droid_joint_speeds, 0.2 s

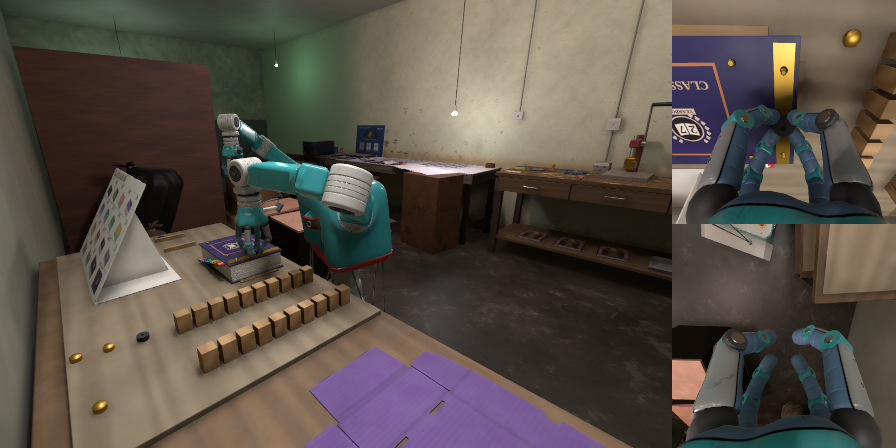R joints 121 80 -71 104 125 -111 85, 389 -291 203, -1 0 -100, 89 -46 0, 28, tips 0 -21 123, 21 0 123, 0 21 124, -21 0 123. L joints 117 88 -86 120 -63 92 -148, 386 306 82, 0 0 -100, -92 40 0, 16, tips 0 14 122, 15 0 122, 0 -15 123, -14 0 123. Torso joints 258. Base. Camera 452 1148 410, -32 -90 -30, -94 34 -1

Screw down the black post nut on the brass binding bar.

[0.00, 0.00, 0.00, 0.00, 0.00, 0.00, 0.00, 0.78, 0.000, 0.000, 0.000, 0.000, 0.000, 0.000, 0.000, 0.000, 0.000, 0.000, 0.000, 0.000, -0.08, 0.00, 0.12, -0.01, 0.00, 0.04, -0.76, 0.98, 0.000, 0.070, 0.040, 0.096, 0.000, 0.060, 0.000, -0.102, 0.064, -0.102, 0.000, 0.064, 0.000, 0.000, 0.000, 0.00]
